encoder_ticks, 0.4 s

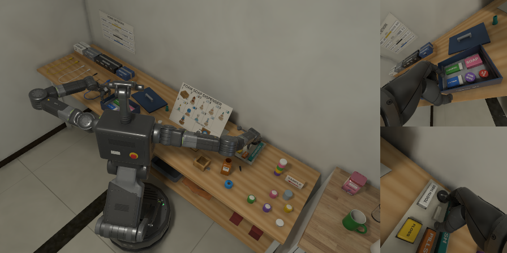R joints 59 100 -85 70 111 -29 -8, 313 -753 56, -1 1 -100, 87 -49 -1, 39, tips 15 10 124, 15 84 126, 6 44 74, -10 40 66, -21 39 59. L joints 122 76 -119 124 73 -55 39, 436 292 174, 0 0 -100, -97 25 0, 34, tips 15 -13 125, 15 -81 125, 6 -44 74, -10 -41 66, -21 -39 60. Torso joints 273. Base. Camera -960 -394 1482, 69 4 -72, 13 -99 8
2721,3189,1082,2849,3315,1714,1962,39,15,10,124,15,84,126,6,44,74,-10,40,66,-21,39,59,3438,2915,698,3457,2880,1422,2490,34,15,-13,125,15,-81,125,6,-44,74,-10,-41,66,-21,-39,60,273,0,0,2048

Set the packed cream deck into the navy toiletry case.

2721,3186,1080,2845,3318,1715,1958,39,15,9,124,15,83,126,6,44,74,-10,40,66,-21,39,59,3436,2916,697,3454,2881,1425,2487,34,15,-13,125,15,-80,125,6,-44,74,-10,-41,65,-21,-39,60,273,0,0,2048
